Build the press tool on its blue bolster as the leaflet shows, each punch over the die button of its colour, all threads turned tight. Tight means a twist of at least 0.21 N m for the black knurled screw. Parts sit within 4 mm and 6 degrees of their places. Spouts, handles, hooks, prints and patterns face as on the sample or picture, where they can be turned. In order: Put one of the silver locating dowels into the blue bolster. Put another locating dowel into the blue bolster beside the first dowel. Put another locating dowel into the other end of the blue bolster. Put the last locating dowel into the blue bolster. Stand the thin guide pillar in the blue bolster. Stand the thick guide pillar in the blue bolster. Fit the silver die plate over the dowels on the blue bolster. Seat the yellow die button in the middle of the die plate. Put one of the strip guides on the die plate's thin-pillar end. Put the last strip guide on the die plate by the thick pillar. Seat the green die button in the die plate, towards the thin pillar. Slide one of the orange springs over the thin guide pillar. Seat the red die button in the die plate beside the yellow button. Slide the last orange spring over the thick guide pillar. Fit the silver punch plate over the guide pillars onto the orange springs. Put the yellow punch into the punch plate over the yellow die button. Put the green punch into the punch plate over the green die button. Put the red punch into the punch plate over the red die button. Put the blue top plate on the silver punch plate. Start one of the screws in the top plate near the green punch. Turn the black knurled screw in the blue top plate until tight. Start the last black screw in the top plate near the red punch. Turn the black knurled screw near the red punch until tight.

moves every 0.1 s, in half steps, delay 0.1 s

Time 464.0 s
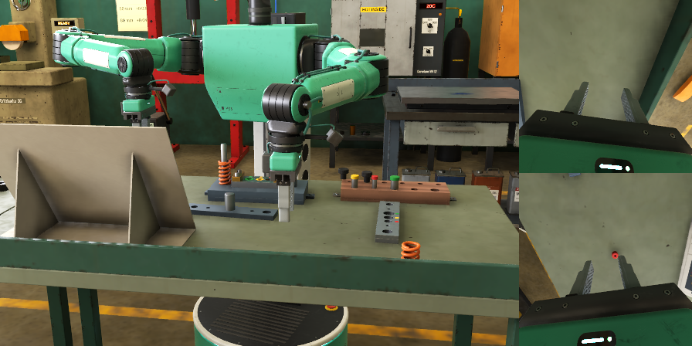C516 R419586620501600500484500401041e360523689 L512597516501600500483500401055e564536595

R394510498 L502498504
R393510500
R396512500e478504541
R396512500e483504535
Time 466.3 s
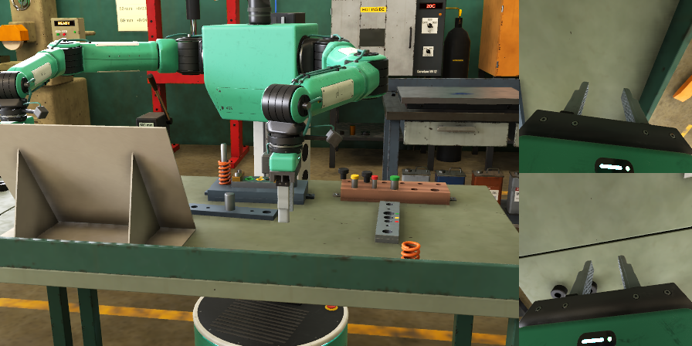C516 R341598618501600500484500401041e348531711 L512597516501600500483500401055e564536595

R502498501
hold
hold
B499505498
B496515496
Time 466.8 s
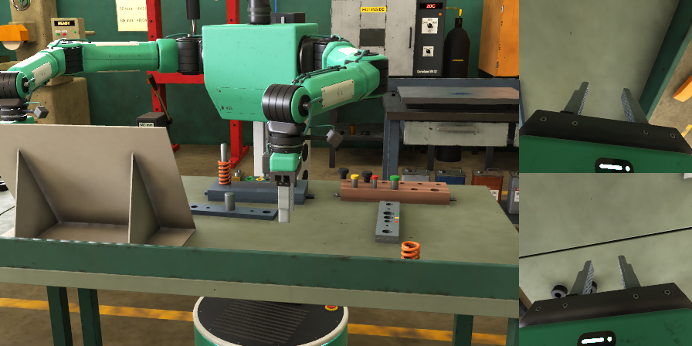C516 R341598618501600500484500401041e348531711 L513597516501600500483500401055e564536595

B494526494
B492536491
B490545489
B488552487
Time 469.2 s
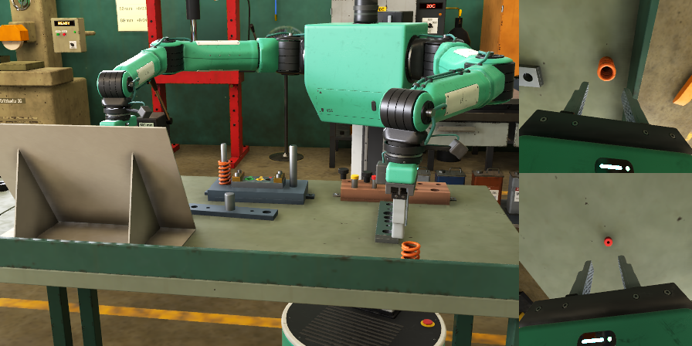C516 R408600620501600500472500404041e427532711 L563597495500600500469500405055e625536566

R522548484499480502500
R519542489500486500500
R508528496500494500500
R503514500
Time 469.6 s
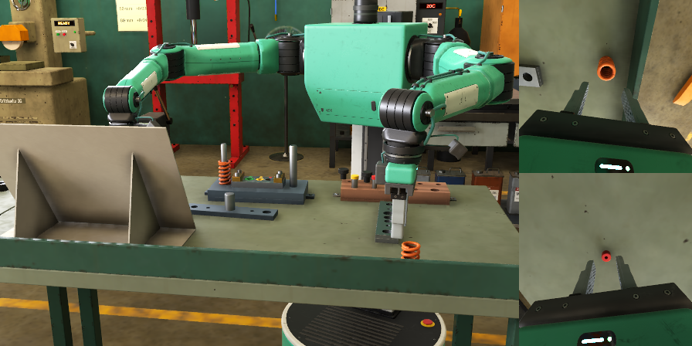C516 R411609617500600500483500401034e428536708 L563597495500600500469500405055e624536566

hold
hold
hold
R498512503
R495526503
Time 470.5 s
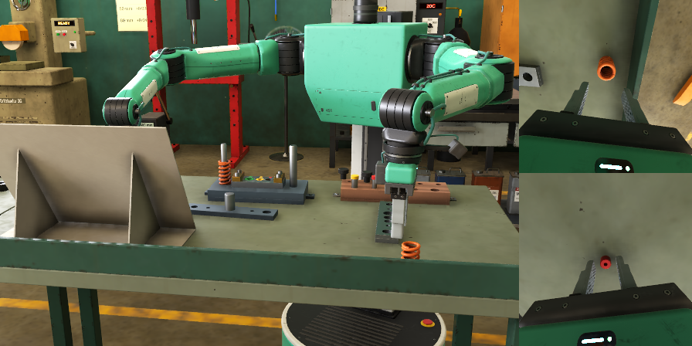C516 R411617617500600500483500401034e429540707 L563597495500600500469500405055e624536566

hold
R502496501500500500466
hold
hold
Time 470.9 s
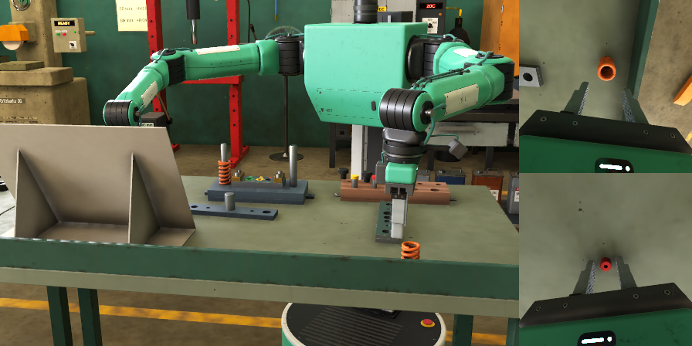C516 R411618617500600500483500401026e429540707 L563597495500600500469500405055e625536566

hold
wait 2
R503486502
R506470502
R523456503
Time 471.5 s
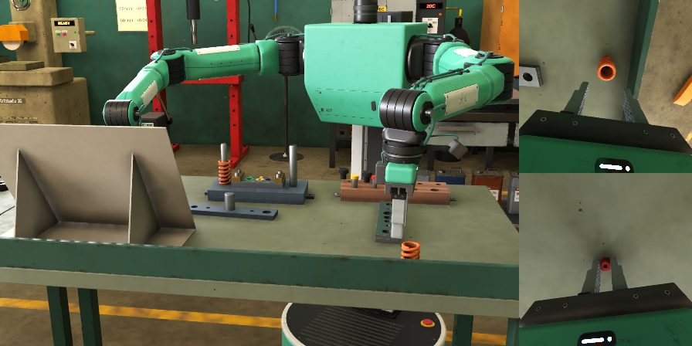C516 R411617617500600500483500401017e429540707 L563597495500600500469500405055e625536566

R546446503
R568442500
R586446501
R593448502e502470494
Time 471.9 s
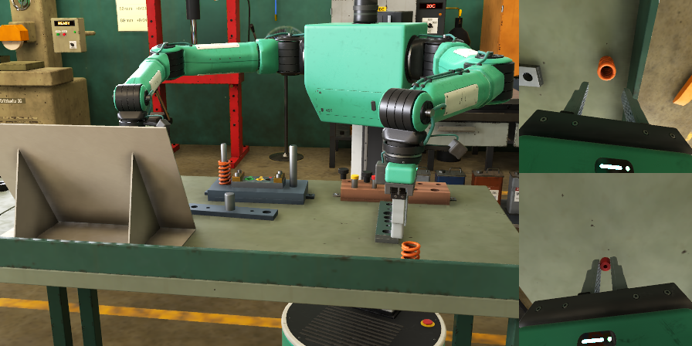C516 R420606617500600500483500401017e428535709 L563597495500600500469500405055e625536566

R594446500e503472490
R594446500e504476488
R594448503
R594448503
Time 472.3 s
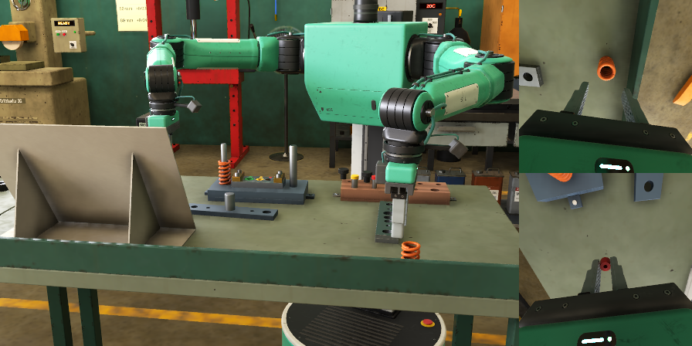C516 R440594617500600500483500401017e428529709 L563597495500600500469500405055e624536566

R594446500
R594448500
R596454501
R601468501
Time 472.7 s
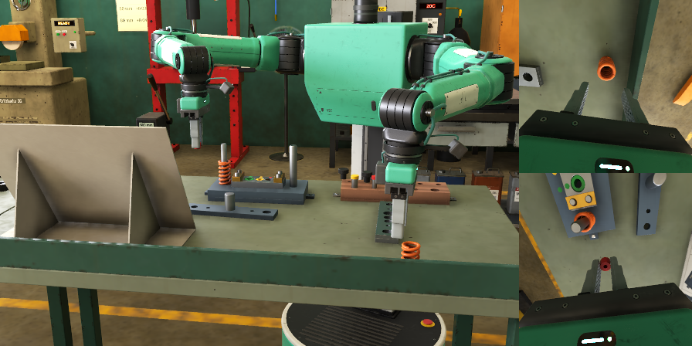C516 R461583617500600500483500401017e430524705 L563597495500600500469500405055e624536566

R603488502e520484452
R598516501
R594538500
R588556501
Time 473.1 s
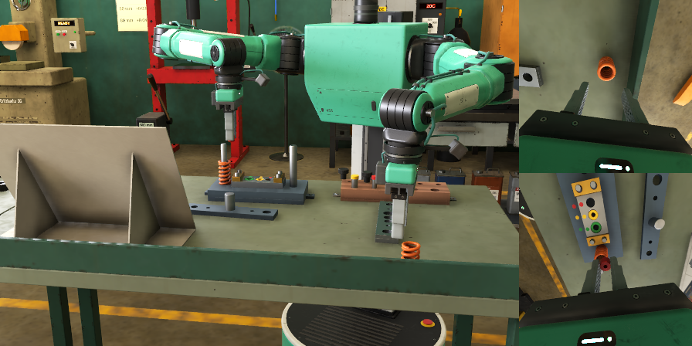C516 R483581616500600500483500401017e434520695 L563597495500600500469500405055e624536566

R581564500
R568566500
R553562501
R530548503
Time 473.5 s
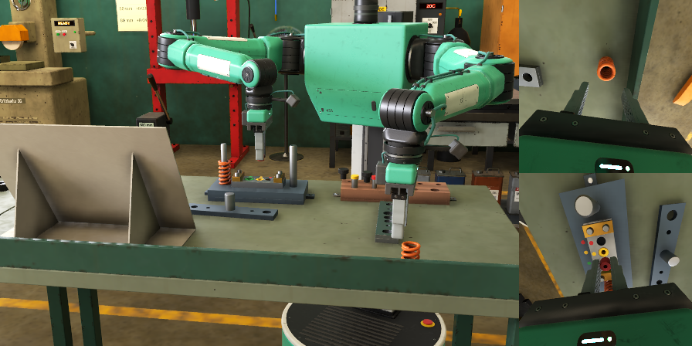C516 R501595616500600500483500401017e439527684 L563597495500600500469500405055e624536566

R510530503
R502514504
hold
hold
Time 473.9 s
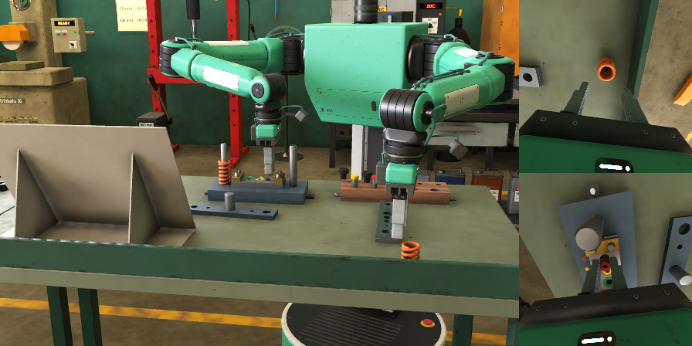C516 R505602616500600500483500401017e440531680 L563597495500600500469500405055e624536566

hold
hold
R499498502
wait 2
R498506506
R498512506500500503500
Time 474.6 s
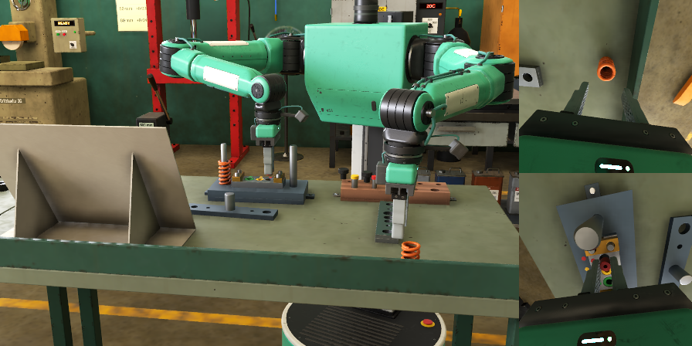C516 R505602616500600500483500401017e440531681 L563597495500600500469500405055e624536566

R499510504
hold
hold
hold
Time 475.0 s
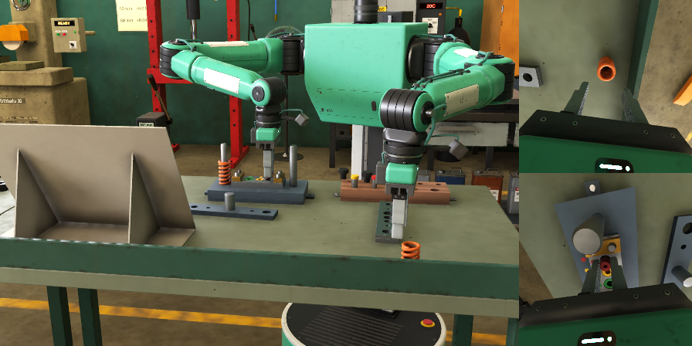C516 R505605616499600500483500401017e440532680 L563597495500600500469500405055e624536566

R499500504
R500504503498500499500
R500506503
R500508503
R500508503
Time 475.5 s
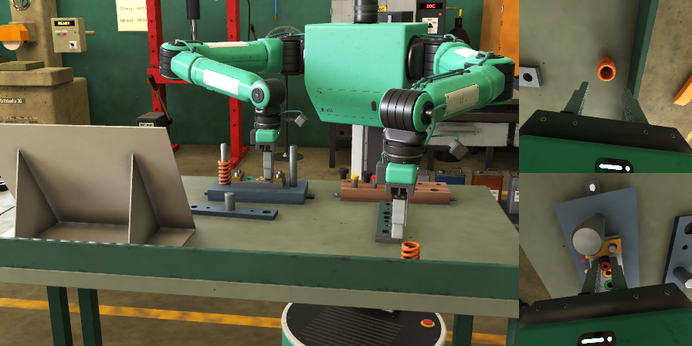C516 R505606616500600500483500401017e440533681 L563597495500600500469500405055e624536566

R500508503
R500508503
hold
hold
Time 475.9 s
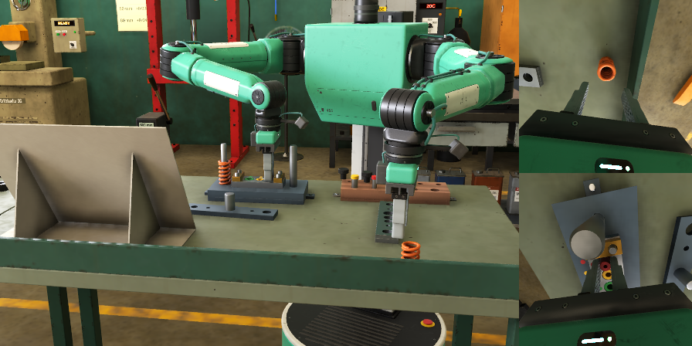C516 R505607616500600499483499401017e440533681 L563597495500600500469500405055e624536566

R499502502
R499500502501500498510
R500500503500500500508
R500498503
hold
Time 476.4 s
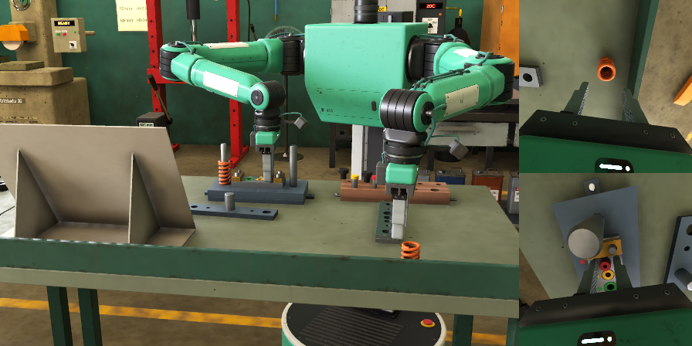C516 R505607616500600500483500401025e440534681 L563597495500600500469500405055e624536566

R500496503
R500490503
R500484503
R500482503
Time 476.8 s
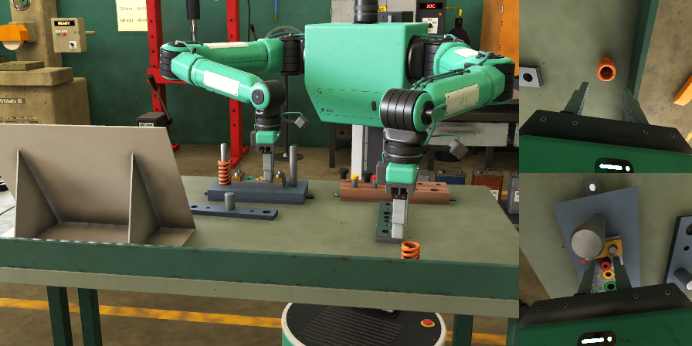C516 R505606616500600500483500401025e440533681 L563597495500600500469500405055e624536566

R500482503e500488500
Re501490498
R500496503501500498500
hold
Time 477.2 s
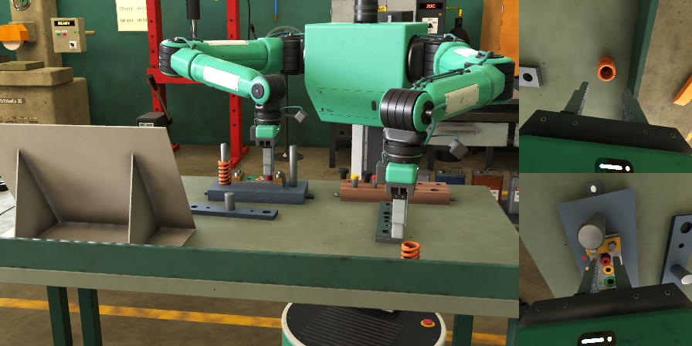C516 R505603617500600499483499401025e440530681 L563597495500600500469500405055e624536566

R499498502500500500475
hold
hold
hold
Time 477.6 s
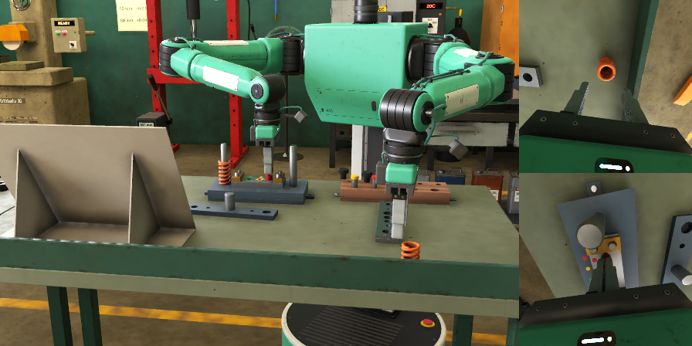C516 R505603617500600500483500401000e440531681 L563597495500600500469500405055e624536566

hold
R502504501
R502512501
R499518502
R498522503
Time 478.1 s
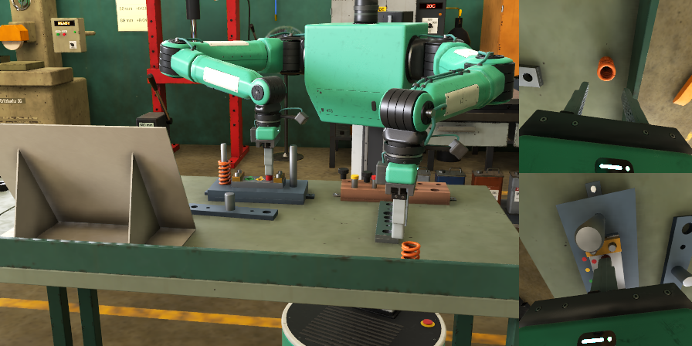C516 R505604616500600500483500401000e440531681 L563597495500600500469500405055e624536566

R499530504
R499534504
R499532504
R499530504
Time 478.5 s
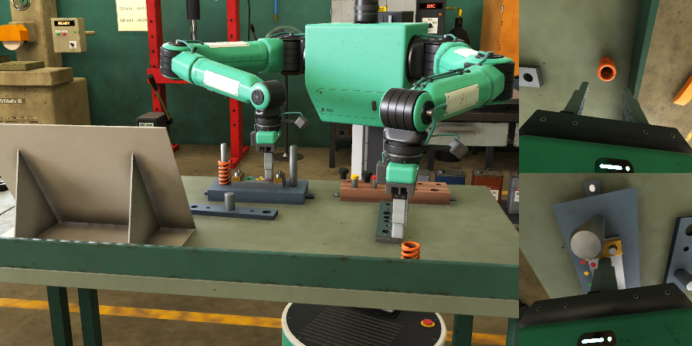C516 R505607616500600500483500401000e440533680 L563597495500600500469500405055e624536566

hold
hold
hold
hold
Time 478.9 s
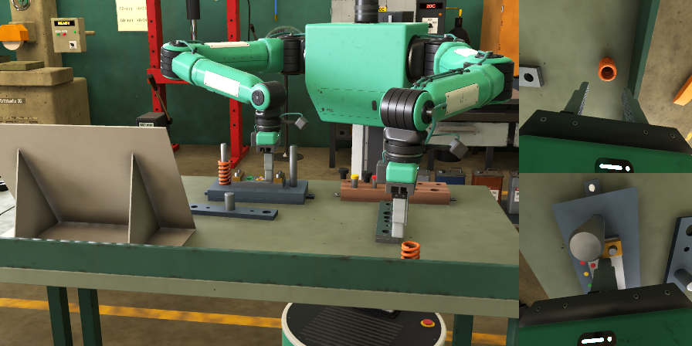C516 R505607616500600499483499401000e440533680 L563597495500600500469500405055e624536566

R499518504 L502498501500510500500
R499500504 L506496499500522500500
R497474508 L513494500500540500500
R493446515 L517490501500556500500
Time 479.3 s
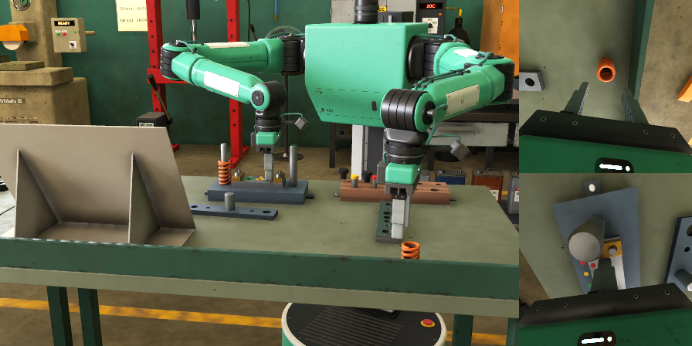C516 R505607616500600500483500401000e440533680 L564597495500600500462500408055e624537566

R482448536 L520492503499564502500
R466470557 L519498502499560502500
R452488577e460490580 L513508500498542499500
R442496590e459492598 L504512501498524499500
